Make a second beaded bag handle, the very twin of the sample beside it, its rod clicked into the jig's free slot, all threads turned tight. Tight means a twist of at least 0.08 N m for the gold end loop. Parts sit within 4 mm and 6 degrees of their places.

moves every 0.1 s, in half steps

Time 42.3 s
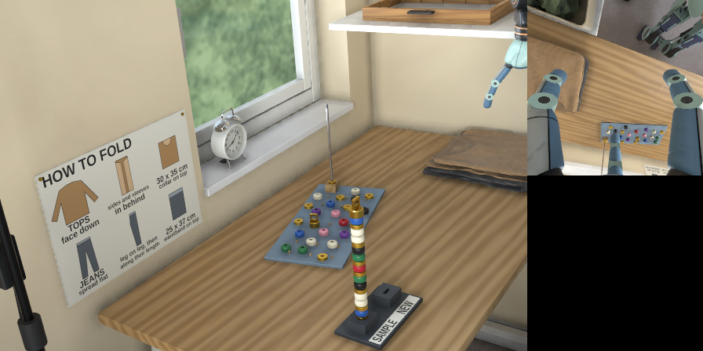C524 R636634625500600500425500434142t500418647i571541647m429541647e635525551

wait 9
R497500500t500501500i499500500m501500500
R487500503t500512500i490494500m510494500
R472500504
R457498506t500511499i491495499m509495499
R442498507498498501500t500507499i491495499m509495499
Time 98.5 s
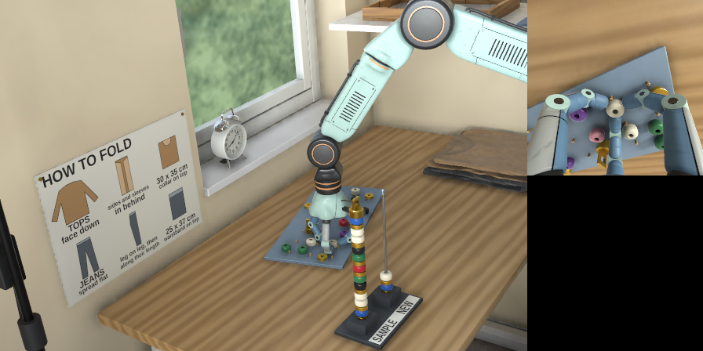C524 R519703601500600500402500478022t500481633i516510632m483510633e573573587

Rt500503500i496497500m504498500
Rt500500499i498499499m502499499
Rt500502498i496497497m505498497
Rt500503497i495497496m506497496
R500498500t500504498i494497497
R500490500
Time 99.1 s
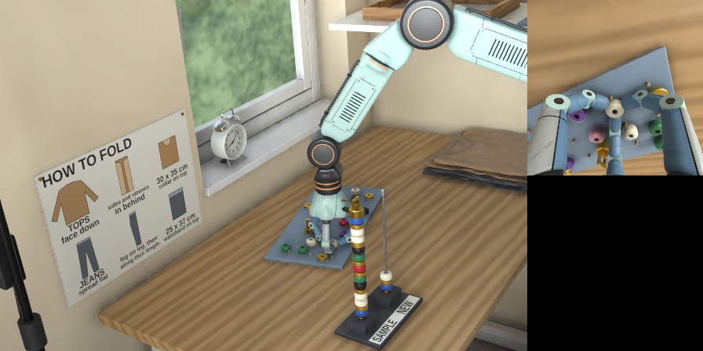C524 R519703601500600500402500478019t500482632i515508632m485508632e573573587

R500474500
R500456497i495497497
R504436489500494500500
R508418481500486500500
R512406473499480498500
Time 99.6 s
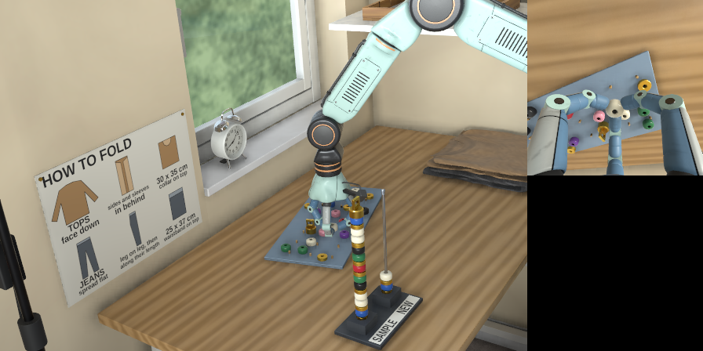C524 R519692600499600500403500475019t500482632i515508632m485508632e578562585

R514404463499476498500
R518404455499474498500
R520408451499472498500
R519410447500472500500
R521414443500474500500
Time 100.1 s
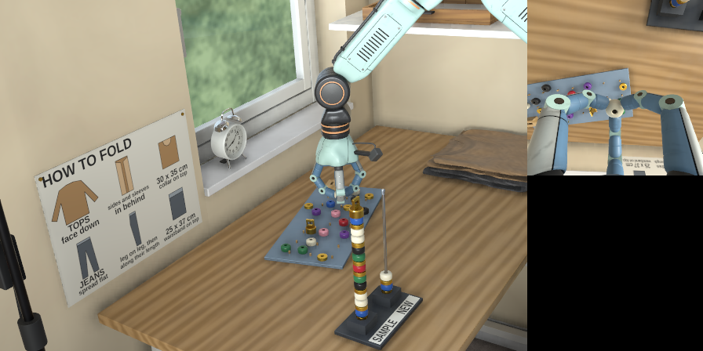C524 R524663587499600500413499451019t500482632i515508632m485508632e591544577

R525418437499474498500
R526422433499472498500
R528424429499472498500
R529432424499474498500
R531440420499474498500
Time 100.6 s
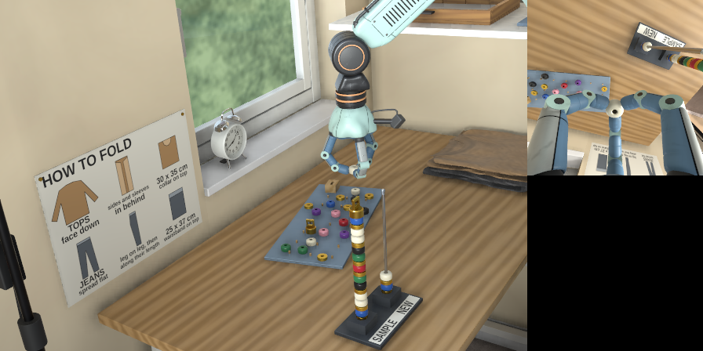C524 R531642568499600500428500430019t500482632i515508632m485508632e605532569

R532446414499472498500
R531458417499474498500
R529472421499478498500
R526484433499486498500
R519492450
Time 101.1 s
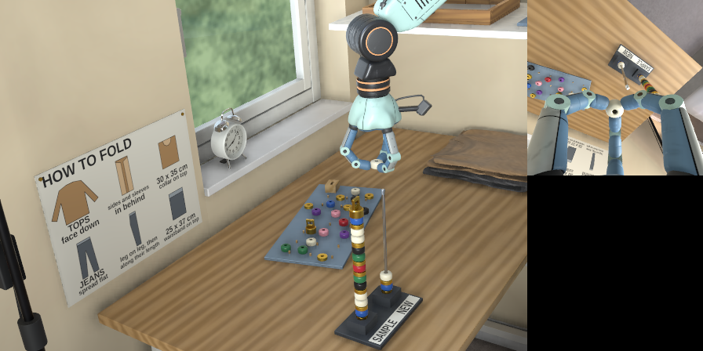C524 R539632548500600500444500417019t500482632i515508632m485508632e614527563

R511498469499498498500
Ri495496497m504496498
R500502497
hold
R500500500
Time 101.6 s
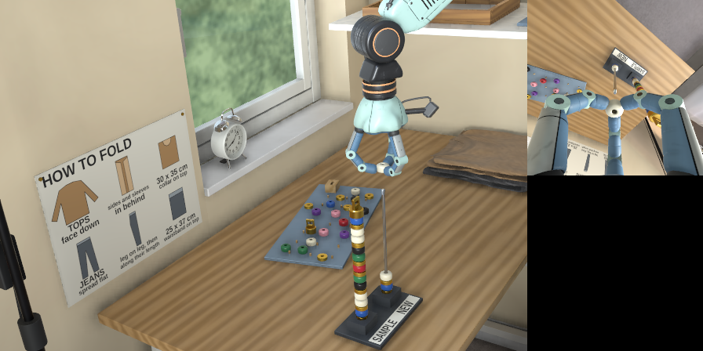C524 R541632542500600500445500416019t500482632i515508632m485508632e615527562

R498512501
R497536500
R497544500
R497532500
R500522500
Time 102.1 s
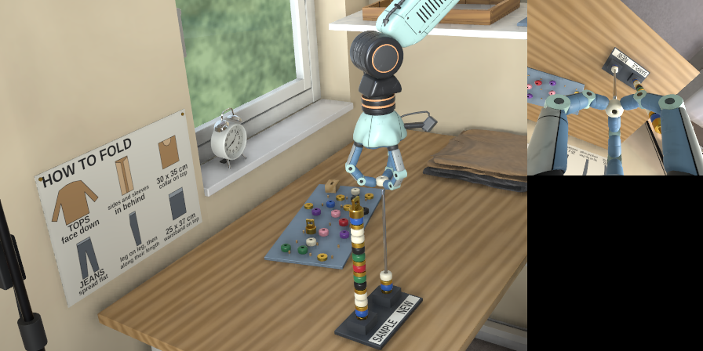C524 R540639542501600500445500416019t500482632i514508632m485508632e611529561

R501516502
R500514500
R500514500
R500520500
R500528500
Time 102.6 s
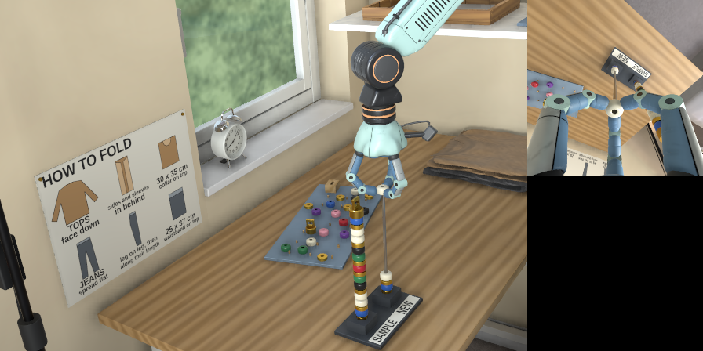C524 R540644542500600500445500416019t500482632i514508632m485508632e609530560

R500534500
R500540500m505498497
R500538500
R500532500
R500520500
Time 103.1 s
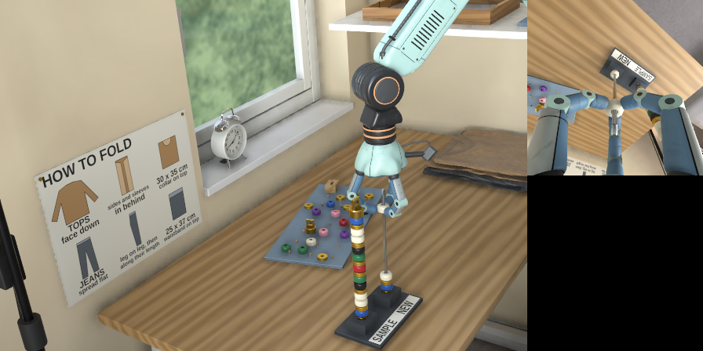C524 R540653542500600500445500416018t500482632i515508632m485508632e603533559

R500508500501500502500
hold
hold
R503498500t500503499i496497498m504498498
R503494500t500501499i499499499m501499499
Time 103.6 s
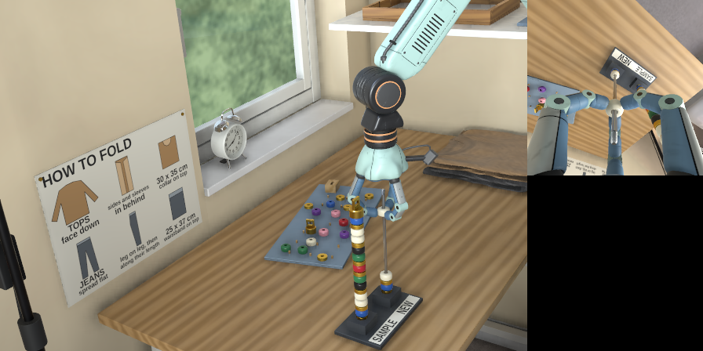C524 R541655542500600500445500416019t500482632i515508632m485508632e603533559

R502482499t500499500i501501500m499501500
R502468499t500497500i503502500m497502500
R501452502t500495500i504502500m496502500
R500438503t500493500i506504500m494504500
R491426512t500496500i505503500
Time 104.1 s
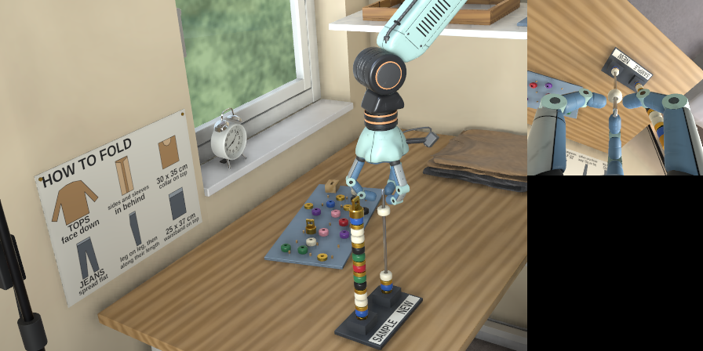C524 R541646542500600500445500416026t500478633i518510633m482510633e609530560

R483424526i503502500m497502500
R468462550
R456512567
R452548571
R454564567500500500500
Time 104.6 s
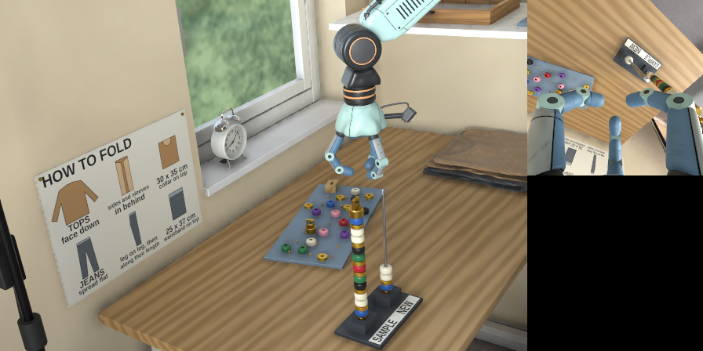C524 R532639556500600500445500416034t500475633i522512633m478513633e606532565

R460572562
R463576557
R465582556
R464584554
R464584551
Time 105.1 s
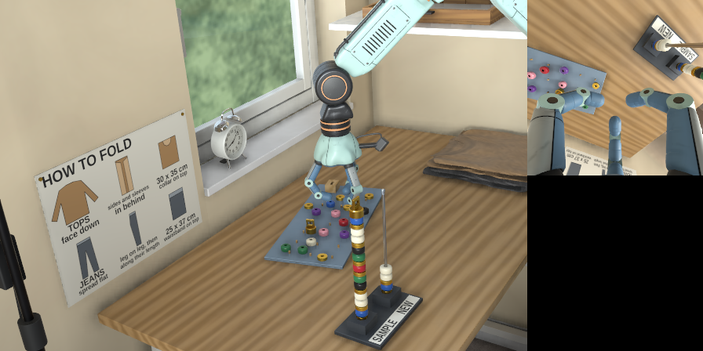C524 R522660572500600499445500416034t500475633i522512633m478513633e591544571

R467584549
R469586548
R470586546
R474580538
R479568529
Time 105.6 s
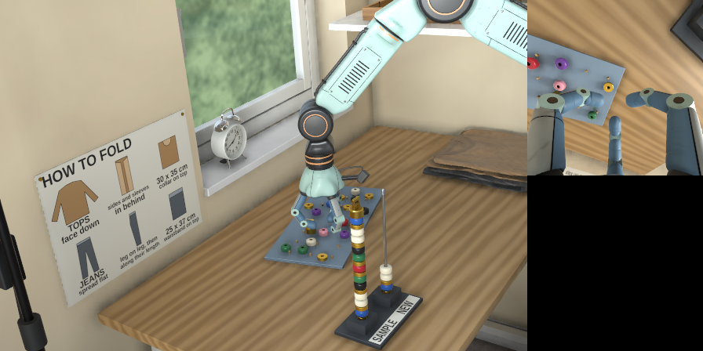C524 R514683585501600499445500416034t500475633i522512633m478513633e577561577

R486554518
R493538511
R497522505
hold
hold
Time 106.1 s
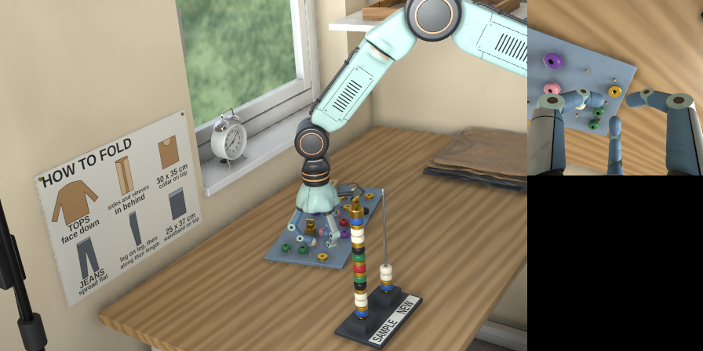C524 R512692588500600500445500416034t500475633i522512633m478513633e573568579

hold
hold
R500518500
R498538501
R498544501
R498538501
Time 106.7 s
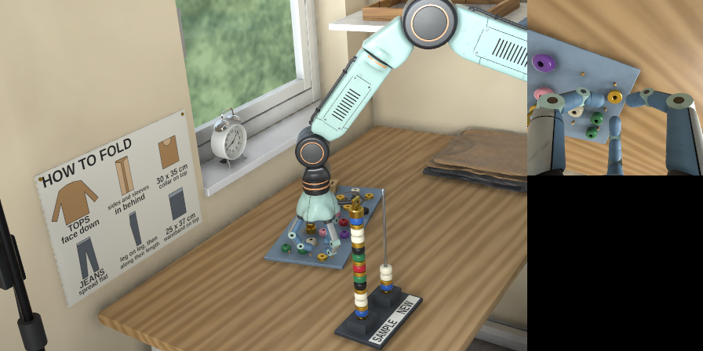C524 R512697588500600500445500416034t500475633i522512633m478513633e571572580

R500530500
R499520498
R500514500
R500510500
hold
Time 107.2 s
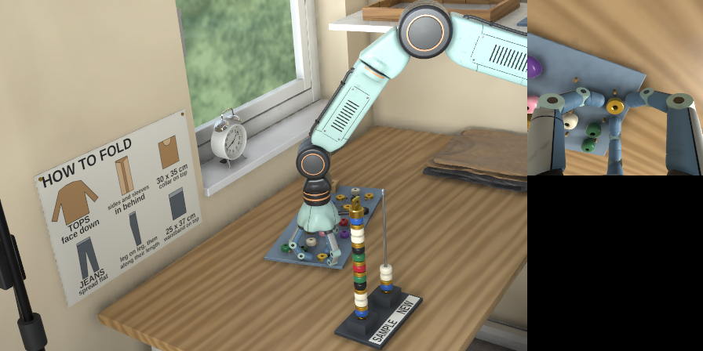C524 R512703588500600500445500416034t500475633i522512632m478513632e569576580

hold
Rt500506500i496498500m504498500
hold
Ri496498500m504498500
Rt500503500i496498500m504498500
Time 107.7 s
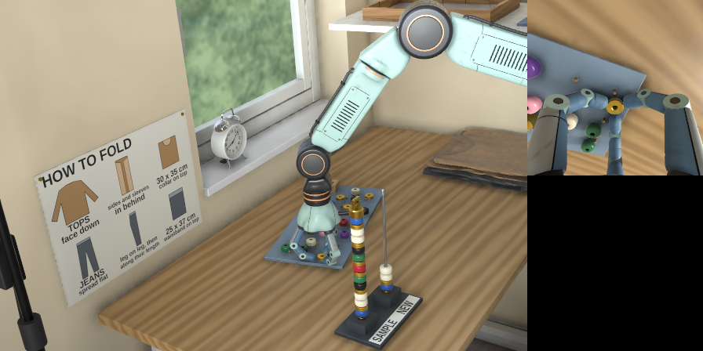C524 R512703588500600500445500416025t500480632i518510632m481511632e569576580

Rt500503500i496498500m504498500
Ri496498500m504498500
Rt500503500i496498500m504498500
Rt500499500i499500500m501500500
Rt500501499i497498498m503498498
Rt500503497i495497496m505497496
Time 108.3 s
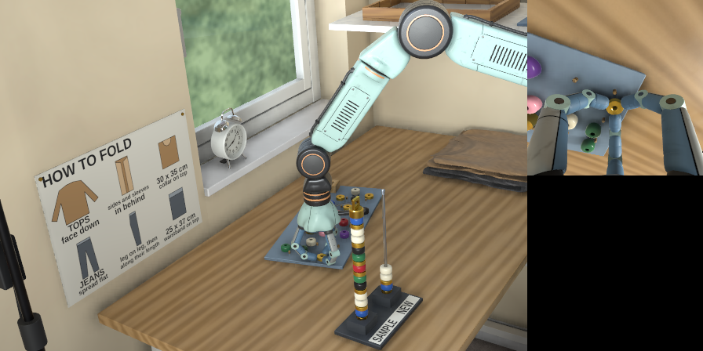C524 R512703588500600500445500416020t500482632i515509632m485509632e569576580

hold
R500494500t500504498i495497497
R500484500
R502466499m504497498
R502448496
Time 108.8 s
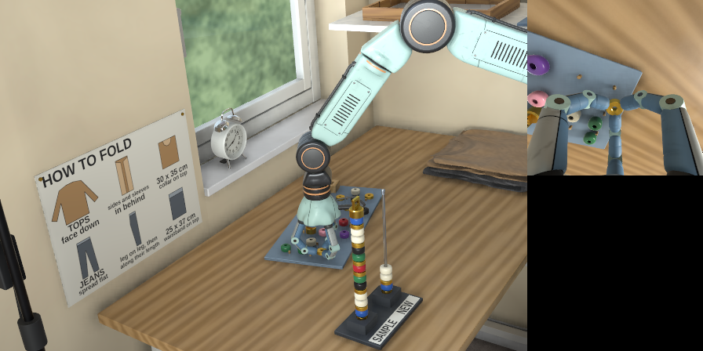C524 R512698588500600500445500416018t500482632i514508631m485508632e571573580

R505430491
R510414484
R515406478
R519406472
R521408468
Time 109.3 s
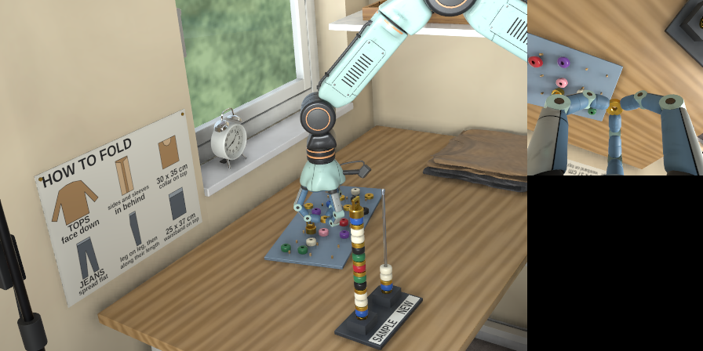C524 R515677583499600500445500416018t500482632i514508631m485508632e580556576

R524410463
R528412458
R529414456
R531418452
R533422448
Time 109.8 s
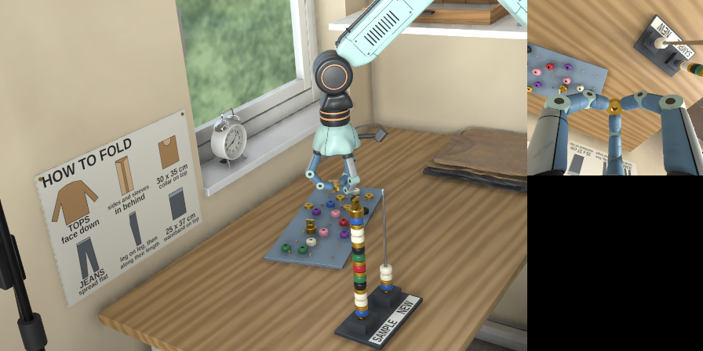C524 R523651570499600500445500416018t500482632i514508631m485508632e595540570

R537426443
R540432438
R544440433
R546450429
R542464431
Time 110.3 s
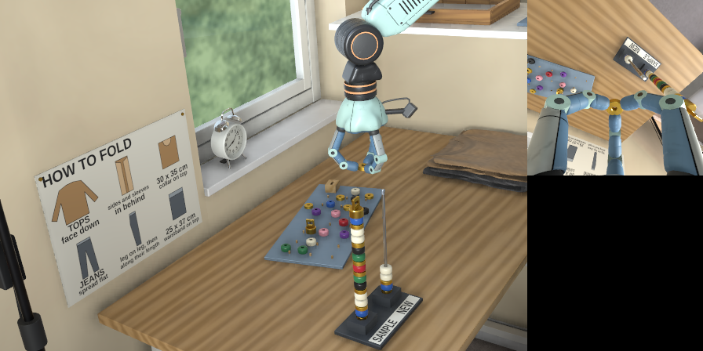C524 R533635554499600500445500416018t500482632i514508631m485508632e609530564

R540476438i496497498
R531488452
R521496465
R511500481
hold
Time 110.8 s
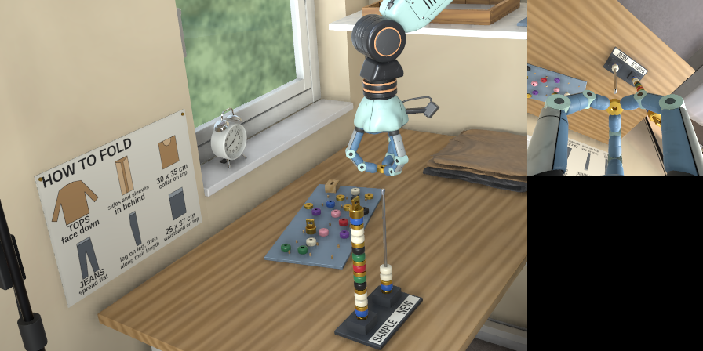C524 R541632542500600500445500416018t500482632i515508632m485508632e615527562

R500500500
hold
R500504500
R500522500
R500542500
R500540500
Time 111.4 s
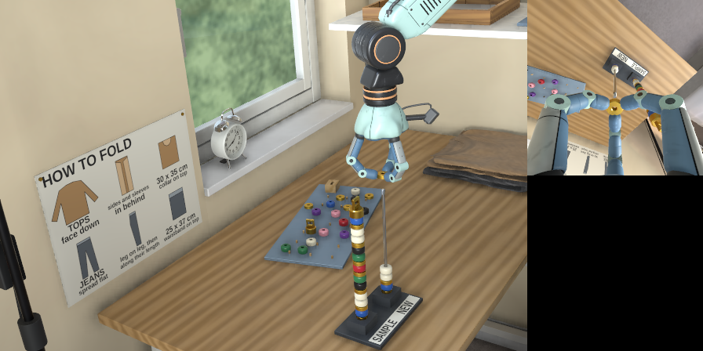C524 R541636542500600500445500416018t500482632i515508632m485508632e613528561

R500526500
R500516500
R500514500
R500514500
R500516500
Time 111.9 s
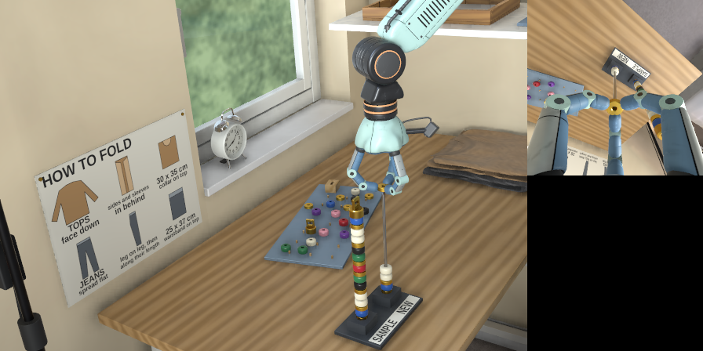C524 R541642542500600500445500416018t500482632i515508632m485508632e610529561

R500522500
R500530500i497496498
R500536500
R500536500
R500532500
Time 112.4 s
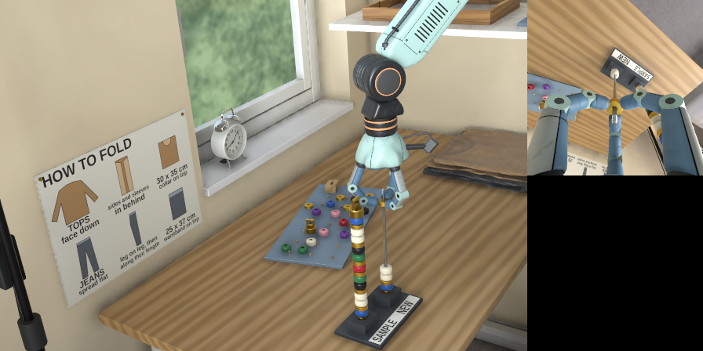C524 R541650542500600500445500416018t500482632i515508632m485508632e606532560

R503524500
R502514499
hold
hold
hold
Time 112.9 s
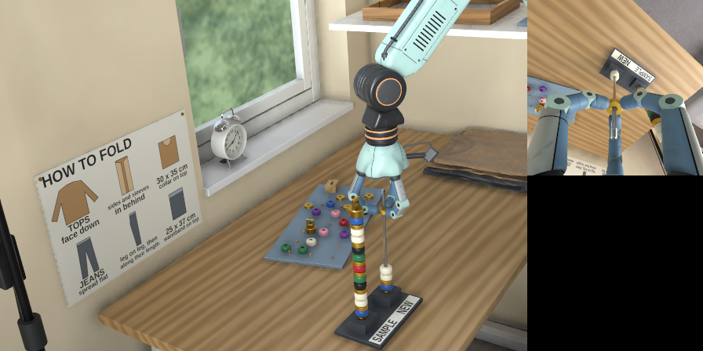C524 R541654542500600500445500416018t500482632i515508632m485508632e604533559

R500496500t500502499i498499499m502498499
R500492500t500499500i499500500m501500500
R500482500t500498500i502501500m498501500
R501468502t500496500i504502500m496502500
R504448502t500494501i507504500m494504500
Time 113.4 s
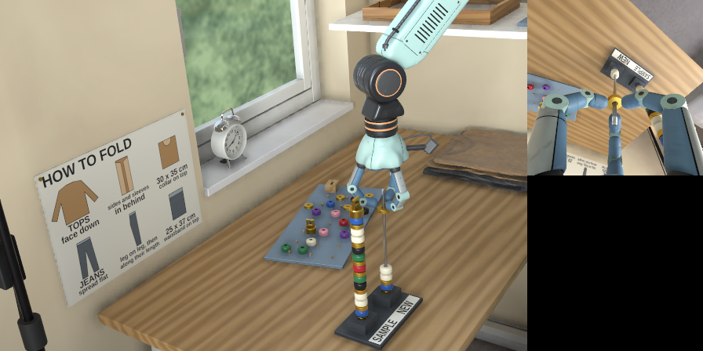C524 R541650542500600500445500416022t500480632i516509632m483509632e606531560

R505434506t500495500
R514430530500502500500i503503500
R522436557
R524466583
R520502599502502499500
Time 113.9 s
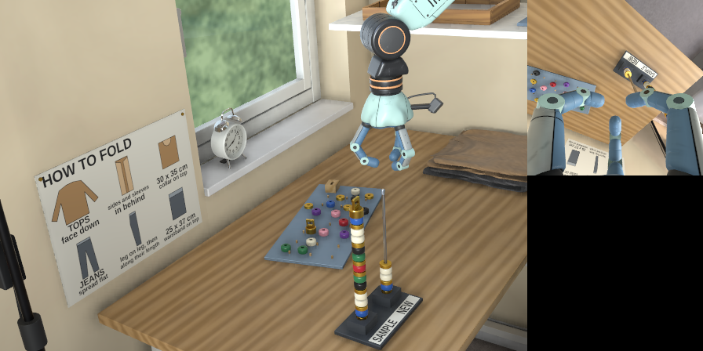C524 R546634557499600499444499417034t500475632i521513632m478513632e619525565

R515526603502504499500
R512540603502504499500
R508548601502504499500
R505552597
R504556596500502500500
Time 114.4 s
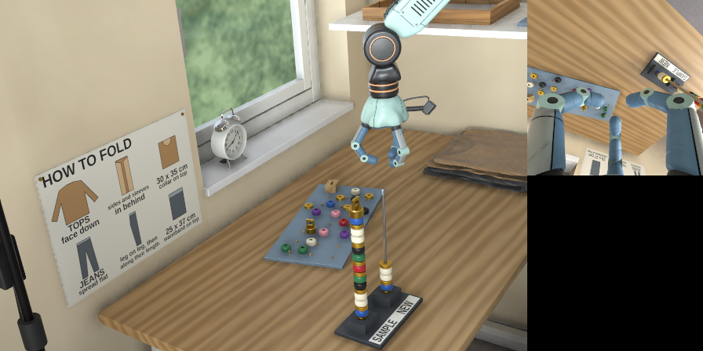C524 R549646584500600499442499419034t500475632i521513632m478513632e616527573

R504560596501504502500
R501562596503504500500
R501564591
R498566588503502500500
R495568588501504502500
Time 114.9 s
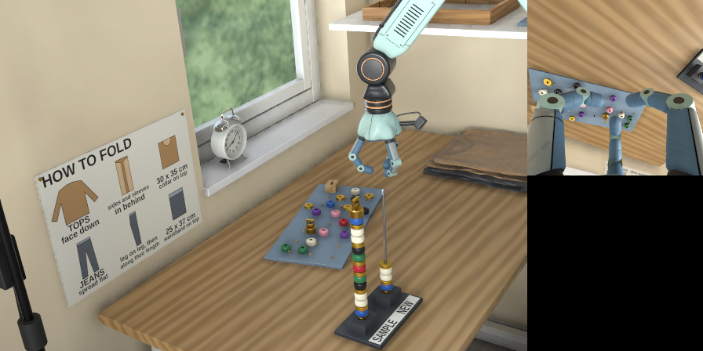C524 R550663609500600499439500420034t500475632i521513632m478513632e605535585

R495570588
R492572587503504500500
R487574584
R485576581503502500500
R482568568501502502500
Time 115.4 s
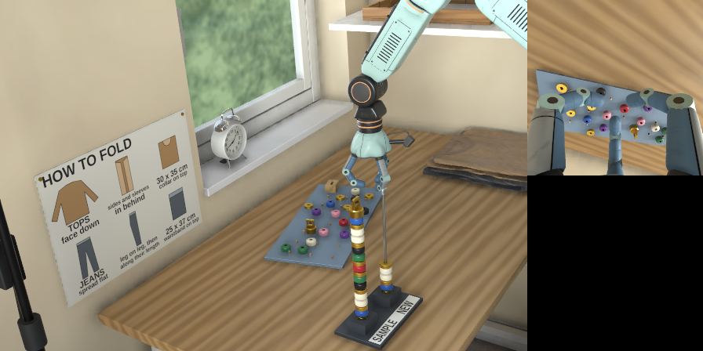C524 R547682632501600499437500422034t500475632i521513632m478513632e594551600

R478560553501502502500
R476548534
R479536519
R486518508
hold
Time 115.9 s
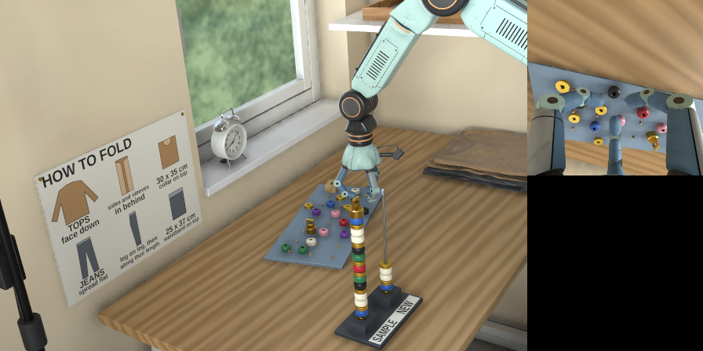C524 R543692639500600500437500423034t500475632i521513632m478513632e589562607

R500500500
hold
R500504500
R498520501
R498536504
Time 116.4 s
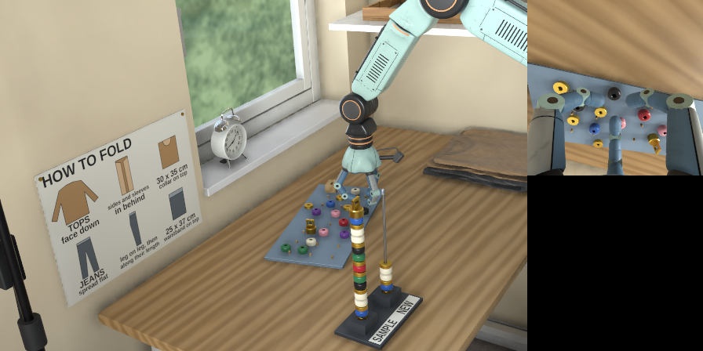C524 R543695639500600500437500423034t500475632i521513632m478513632e588563607

R498542504
R498540501
R500530500
R500520500
R500514500
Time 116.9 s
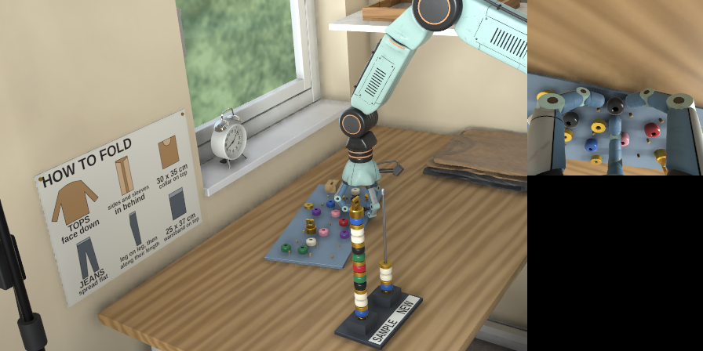C524 R542703640500600500437500423034t500475632i521513632m478513632e585570609

R500510500
hold
hold
Rt500505501i496498501m504498501
hold
hold
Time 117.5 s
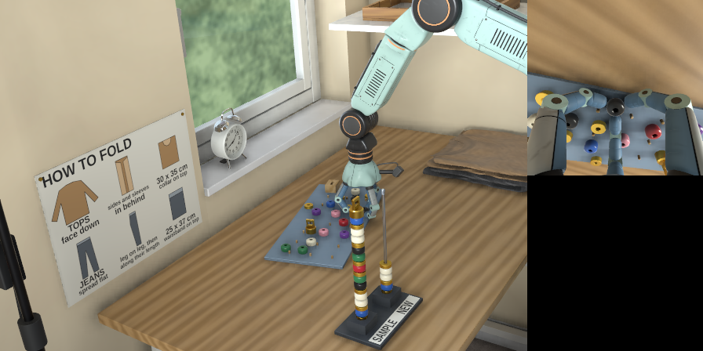C524 R542703640500600500437500423028t500479633i519511633m481511633e585570609

Rt500504500i496497500m504497500
Ri496497500m504497500
Rt500503500i496497500m504497500
Rt500504500i496497500m504497500
Rt500499500i500500499m504497500
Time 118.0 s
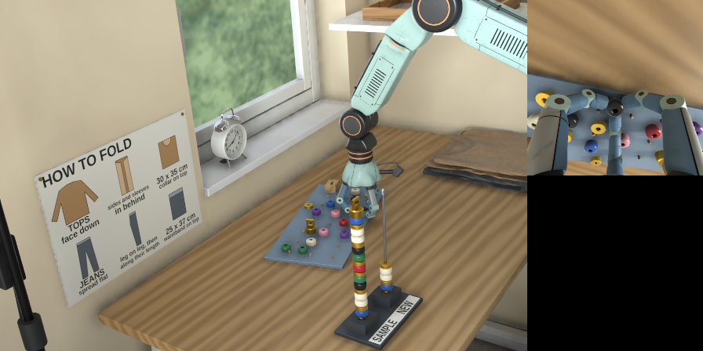C524 R542703640500600500437500423020t500481633i516509633m485509633e585570609

Rt500500499i498499499m502499499
Rt500502498i495497497m504498497
Rt500504498i494496497m505498497
hold
R502498499
R502492499
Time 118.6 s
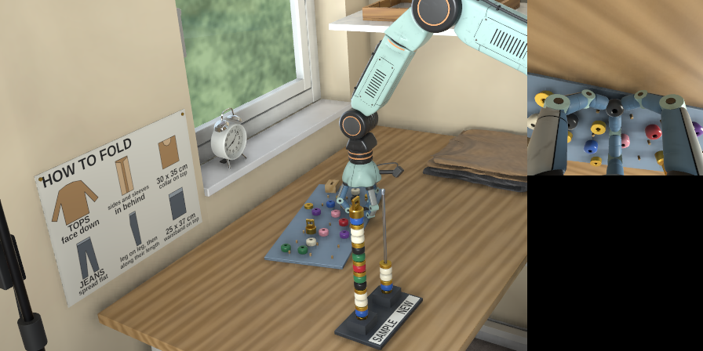C524 R542703640500600500437500423019t500482632i515509632m486508632e585570609

R500476497
R499456493m504497497
R498436481
R500422464
R500416449499498498500
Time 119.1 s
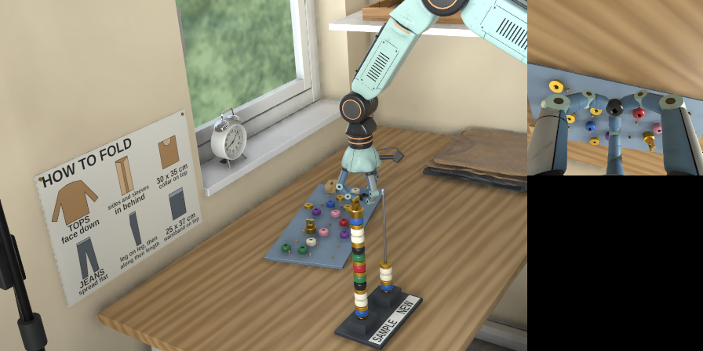C524 R542690635500600500437500423018t500482632i515509632m486508632e589560604

R502416438
R501420430499496498500
R499422424
R499426422500498500500
R500430419500496500500
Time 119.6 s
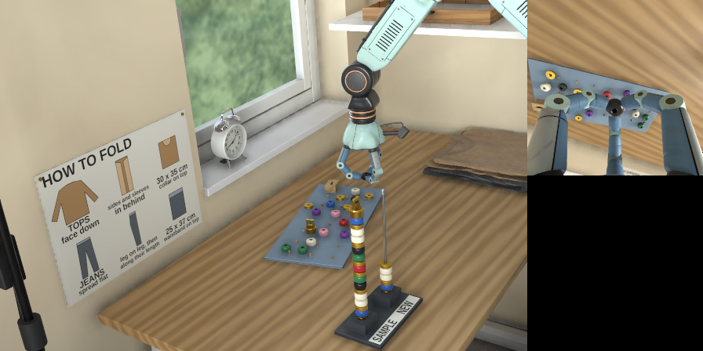C524 R542668616499600501439500421018t500482632i515509632m486507632e598543590

R500432416499496498500
R499436414
R499440412499498498500
R499440409499496498500
R499442409497496500500
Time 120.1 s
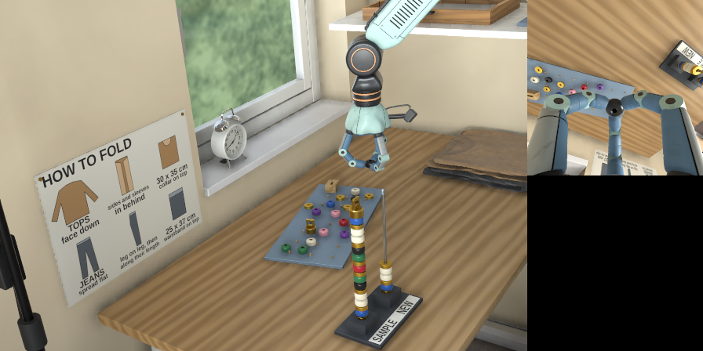C524 R542650592500600501441501419018t500482632i515509632m486507632e608532577

R500446406497496500500
R499450404
R499452402499496498500
R499458402
R499462399
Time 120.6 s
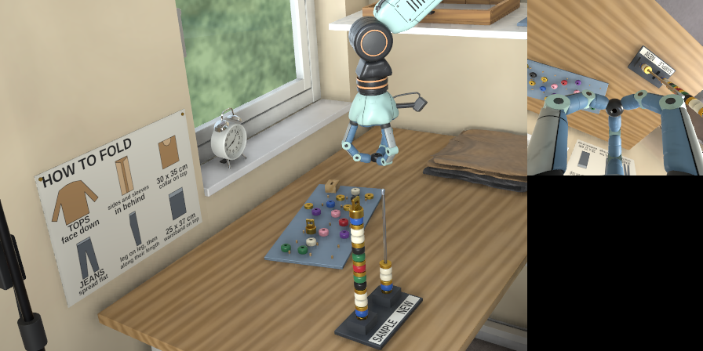C524 R541637566500600501444501417018t500482632i515509632m486507632e615527568

R499470402498498501500
R498478413498496501500
R499488427
R499496444
R498498466t500504498i495496497m504498499
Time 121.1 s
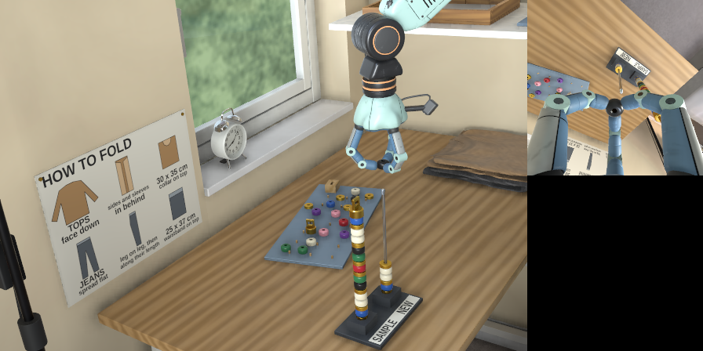C524 R541631544500600501445500416018t500482632i515509632m486507632e615527562

hold
hold
hold
R500526500
R497548500
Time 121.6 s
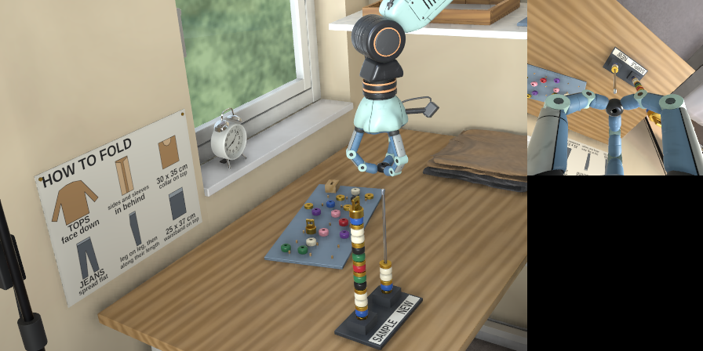C524 R541633542500600500445500416018t500482632i515508632m486508633e614527561

R497542500
R498526501
R501518502
R500514500
R500514500
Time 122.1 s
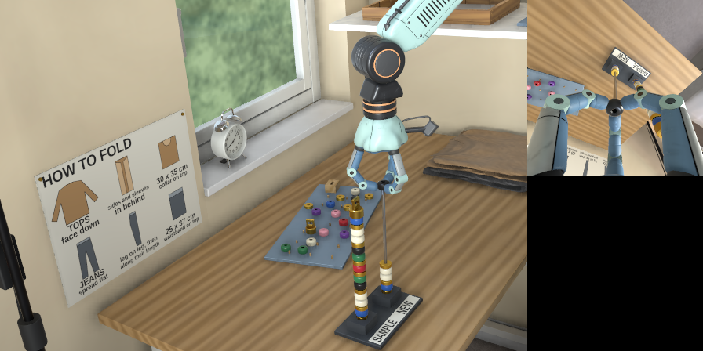C524 R541641542500600500445500416018t500482632i515508632m486508633e610529561

R500516500
R500524500
R500532500i496496497m504497497
R500538500
R500540500
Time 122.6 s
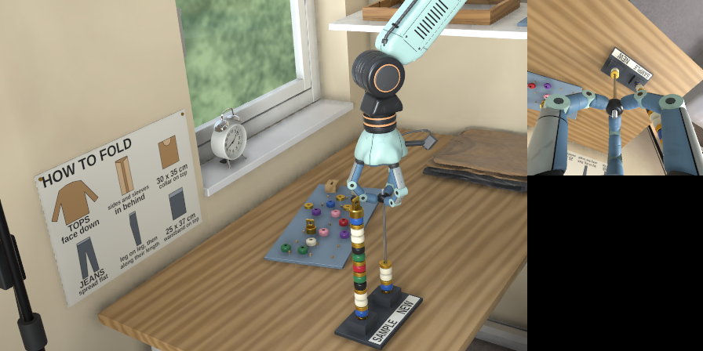C524 R540648542500600500445500416018t500482632i515508632m486507632e606531560

R502536499
R502526499
R501514502
hold
hold
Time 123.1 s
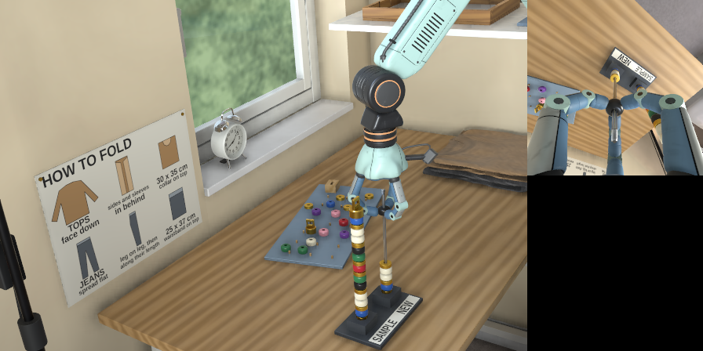C524 R540654542500600500445500416018t500482632i515508632m486507632e603533559

R502498499t500503498i497497498m503498498
R503494500t500501499i499499499m501499499
R503482500t500499500i501501500m499500500
R503466500t500497500i503501500m498501500
R503450500t500495500i505502500m496502500
